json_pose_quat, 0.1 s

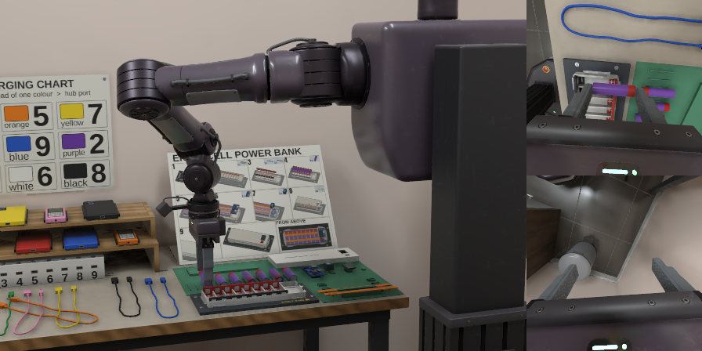R 558 -331 174, 0 0 -100, 90 44 0, 110. L 377 372 66, 1 0 -100, 100 0 1, 64. Base. Camera -1245 680 576, 95 -26 -18, -27 -96 -1
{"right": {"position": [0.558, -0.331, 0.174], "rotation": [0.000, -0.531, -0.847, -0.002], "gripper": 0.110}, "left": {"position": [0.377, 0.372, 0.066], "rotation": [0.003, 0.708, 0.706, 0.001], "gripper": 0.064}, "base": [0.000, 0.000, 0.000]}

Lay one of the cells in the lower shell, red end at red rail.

{"right": {"position": [0.559, -0.332, 0.174]}, "left": {"position": [0.350, 0.368, 0.061], "rotation": [0.001, 0.709, 0.705, -0.002], "gripper": 0.053}}
